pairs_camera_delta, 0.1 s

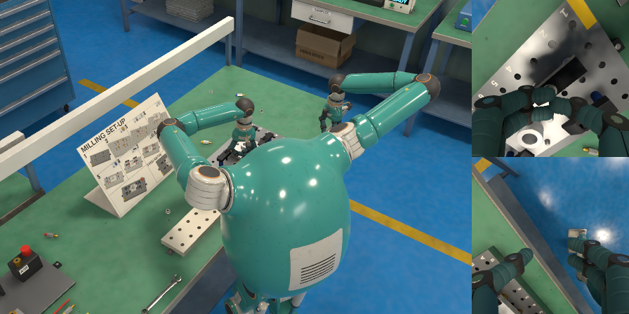R 363 -88 1850, -3 75 67, 45 60 -66, 42, tips 0 -30 146, 12 28 146, -12 29 147. L 28 -5 1854, -1 74 68, -98 11 -14, 0, tips 0 7 129, 12 -3 130, -12 -3 130. Base. Camera 1311, 1 -75 -66

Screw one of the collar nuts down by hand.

R: grip=-1 thumb thumb_x=+0 thumb_y=+1 thumb_z=+0 index index_x=+0 index_y=+0 index_z=+0 middle middle_x=+0 middle_y=+1 middle_z=+0 | L: position x=+0 y=+2 z=+3 thumb thumb_x=+0 thumb_y=-1 thumb_z=-1 index index_x=+0 index_y=+1 index_z=+0 middle middle_x=+0 middle_y=+1 middle_z=-1 | base forward=+0 left=+0 turn_left=+0.0
